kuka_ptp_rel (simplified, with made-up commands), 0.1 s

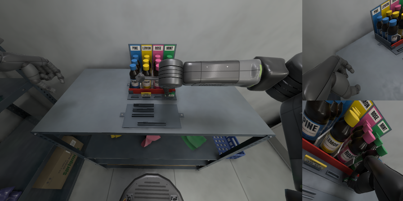R joints 111 25 -97 111 58 -93 90, 514 -67 942, 9 -13 -99, 99 -12 10, 0, tips 15 36 125, 17 51 125, 7 45 63, -10 43 56, -22 42 51. L joints 126 85 -87 117 93 -81 38, 424 360 1055, 1 -18 -98, -100 -2 0, 22, tips 15 -21 124, 15 -73 126, 6 -43 74, -10 -40 66, -22 -39 59. Torso joints 207. Base. Head 2 40. Camera 141 4 1291, 67 2 -74, 3 -100 0

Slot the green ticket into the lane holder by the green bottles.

R: GRIP(0.1)
L: GRIP(21.9)
